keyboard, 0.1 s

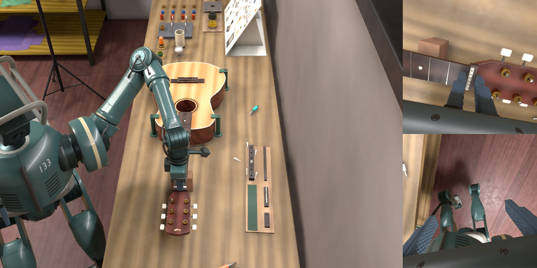R -567 1000 709, 0 100 0, -88 0 -48, 110. L -94 1217 1033, 0 100 1, -2 1 -100, 16. Base. Camera 2132, -1 69 72, 100 2 0

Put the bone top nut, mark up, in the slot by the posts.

-
